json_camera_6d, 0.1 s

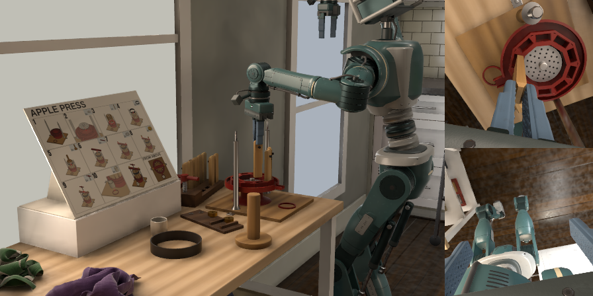R 417 -450 2423, 0 98 21, 52 -18 84, 110. L 110 -25 1892, -1 98 22, -37 -21 91, 10. Base. Camera 601, 0 -98 -21
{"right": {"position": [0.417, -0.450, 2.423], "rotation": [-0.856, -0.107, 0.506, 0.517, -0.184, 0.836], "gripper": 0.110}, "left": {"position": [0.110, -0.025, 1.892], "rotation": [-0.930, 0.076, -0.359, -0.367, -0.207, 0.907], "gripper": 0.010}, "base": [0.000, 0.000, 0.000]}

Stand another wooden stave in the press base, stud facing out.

{"right": {"position": [0.417, -0.450, 2.423], "rotation": [-0.856, -0.107, 0.506, 0.517, -0.184, 0.836], "gripper": 0.110}, "left": {"position": [0.112, -0.020, 1.892], "rotation": [-0.923, 0.084, -0.376, -0.385, -0.202, 0.900], "gripper": 0.007}, "base": [0.000, 0.000, 0.000]}
